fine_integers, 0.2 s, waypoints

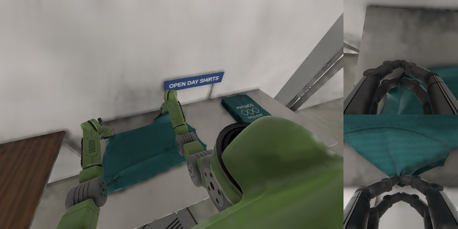R 689 -397 882, 43 -12 -89, 26 97 0, 0, tips 18 -8 143, 18 6 143, -18 5 142, -18 -4 142. L 740 56 853, 45 -12 -88, -26 -97 0, 0, tips 18 4 147, 18 -5 148, -18 -8 145, -18 8 145. Base. Head -34 46. Camera 102 -47 1541, 57 -39 -72, -57 -82 0
68887,-39711,88152,3442,26567,-836,0,1794,-831,14344,1842,565,14278,-1842,485,14218,-1842,-432,14233,73952,5649,85339,29596,-3877,7370,0,1842,394,14668,1842,-477,14764,-1842,-824,14509,-1842,806,14520,0,0,0,-6014,7991

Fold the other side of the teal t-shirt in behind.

66785,-39130,90060,3478,26865,-757,0,1810,1832,12654,1842,-3132,11477,-1842,-3010,11617,-1842,3040,11627,72780,5973,86383,29532,-3881,7646,0,1842,-3072,12151,1842,4303,10595,-1842,3515,11143,-1842,-3530,11152,-37,15,-1,-5967,8095
